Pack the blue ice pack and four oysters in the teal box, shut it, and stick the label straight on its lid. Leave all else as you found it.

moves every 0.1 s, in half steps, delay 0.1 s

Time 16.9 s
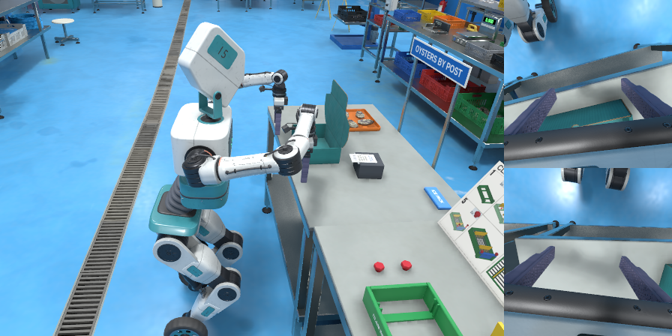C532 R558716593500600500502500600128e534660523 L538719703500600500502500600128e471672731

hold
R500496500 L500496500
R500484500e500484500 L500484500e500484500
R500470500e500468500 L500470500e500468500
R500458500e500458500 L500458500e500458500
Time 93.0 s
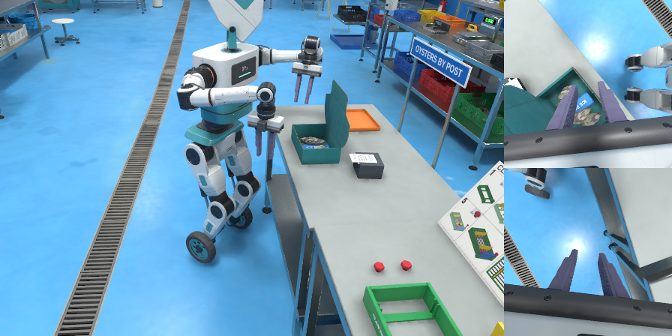C532 R523692585502600505592500460040e446639599 L564674683488595471408500540040e585643765

B501500576
B501500573
B501501569
B500501564
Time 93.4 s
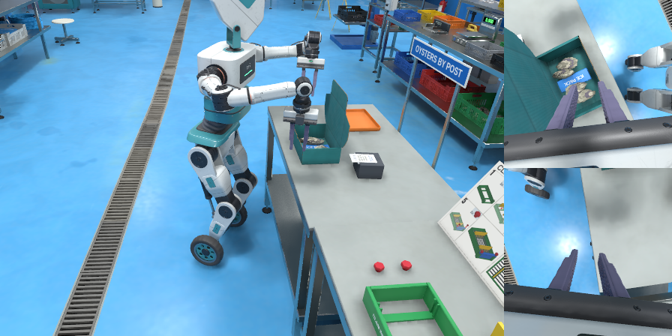C532 R559692605501600505599500485040e485639599 L574674709495595469401500515040e572643798

B500500559
B501500554
R499500497 B501500548
L501500498 B500500542
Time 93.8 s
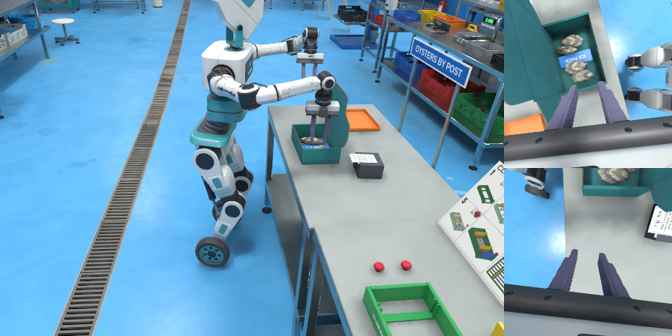C532 R579692622500600505600500501040e507639604 L576674728501595469400500498040e560643815

B500500536
B500500529
R498500499 B501500522
B501500514
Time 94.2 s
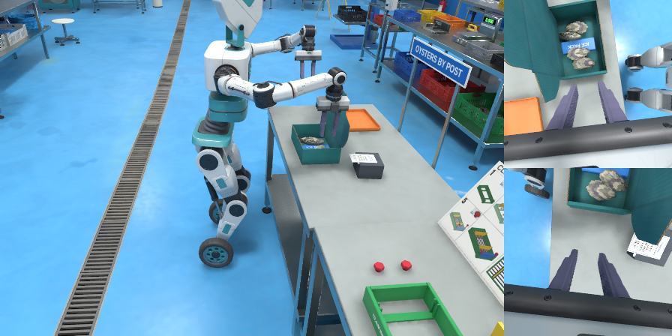C532 R588692632499600505599500510040e517639608 L576674737503595469401500490040e553642821

R498500499 L500500497 B500500507
hold
R498500499
hold
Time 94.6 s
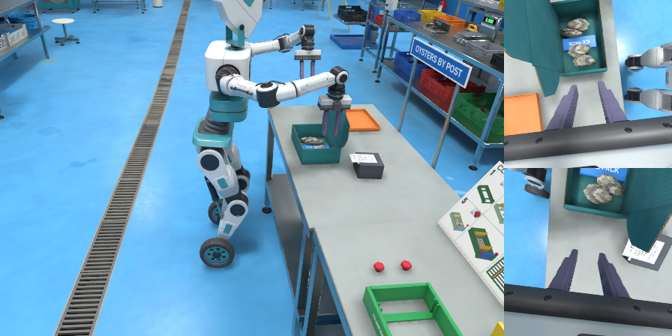C532 R590692634499600505599500512040e520639609 L576674739504595469401500488040e551642824

hold
hold
hold
E496500
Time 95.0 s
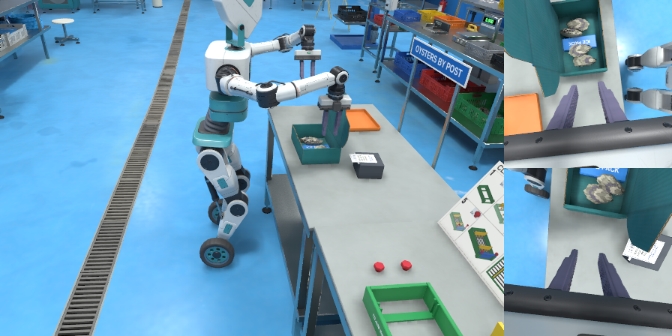C532 R590692634499600505599500512040e520639609 L576674739504595469401500488040e551642823

E479501
E450503
E416505
E387507
